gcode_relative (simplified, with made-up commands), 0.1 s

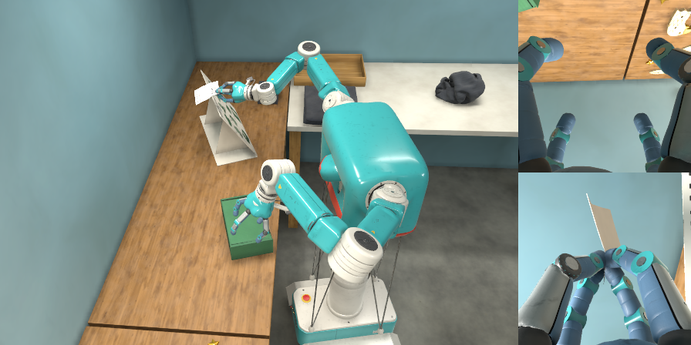R 486 -482 1174, 87 -47 -15, 19 59 -78, 0, tips 0 -5 123, 7 0 122, 0 6 122, -6 0 123. L 439 249 1169, 42 0 -91, -52 82 -25, 90, tips 0 52 124, 51 0 123, 0 -51 123, -52 0 123. Base. Camera 462 1056 2102, -6 -74 -67, -99 11 -4

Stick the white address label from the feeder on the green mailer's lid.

T1 G91 G1 X7.3 Y17.9 Z0.6 A0.6 B0.4 C0.7 S0.5
T2 G91 G1 X0.0 Y0.0 Z0.0 A0.0 B0.0 C0.0 S89.8
